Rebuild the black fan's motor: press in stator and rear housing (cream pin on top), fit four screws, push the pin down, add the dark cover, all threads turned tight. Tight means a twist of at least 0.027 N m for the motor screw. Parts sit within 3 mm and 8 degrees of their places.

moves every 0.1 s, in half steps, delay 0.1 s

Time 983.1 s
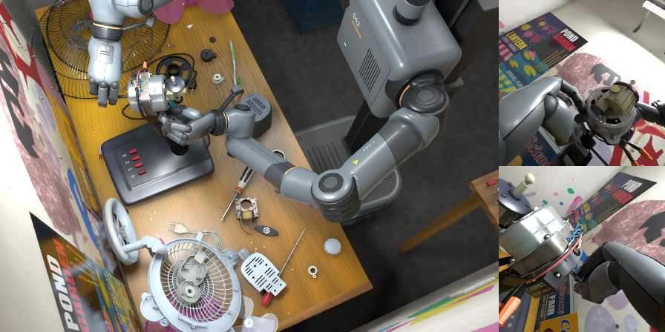C568 R433747388478595479503479402000t516537622i524553624m506556624r486543556e504734477 L460756383407475526515539591000t513460609i524449609m506455564r486457556e559748332

hold
hold
hold
hold
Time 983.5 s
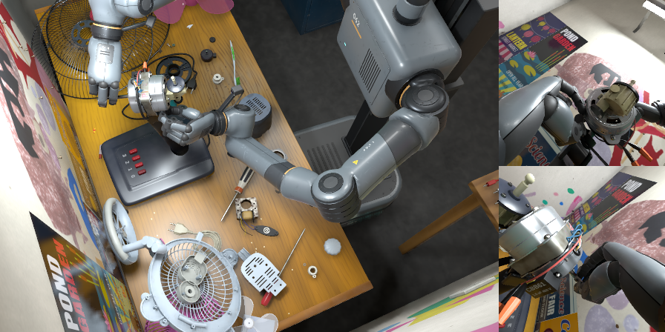C568 R433747388478595479503479402000t516537622i524553624m506556624r486543556e504734477 L460756383407475526515539591000t513460609i524449609m506455564r486457556e559748332

hold
hold
Lt513471474
hold
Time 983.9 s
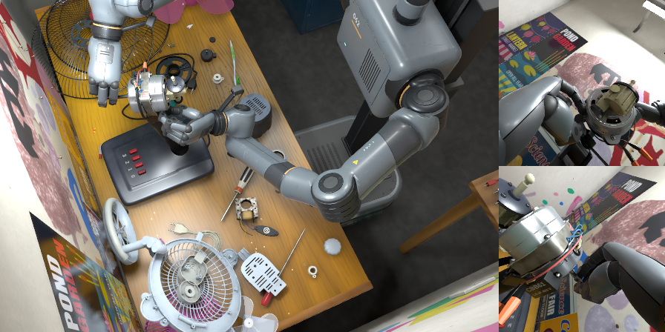C568 R433747388478595479503479402000t516538622i524553624m506556624r486543556e504734477 L460756383407475526515539591000t513460609i524449609m506455564r486457556e559748332

hold
hold
hold
hold
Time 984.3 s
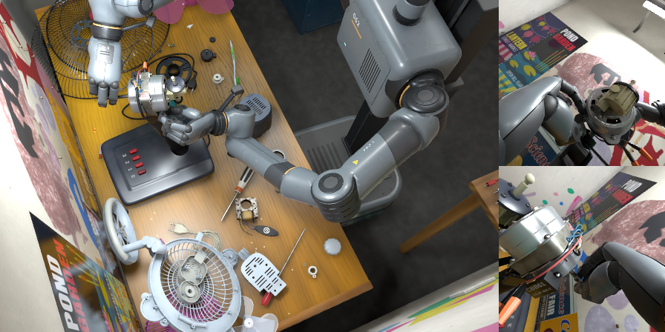C568 R433747388478595479503479402000t516537622i524553624m506556624r486543556e504734477 L460756383407475526515539591000t514460609i524449609m506455564r486457556e559748332

hold
hold
hold
hold
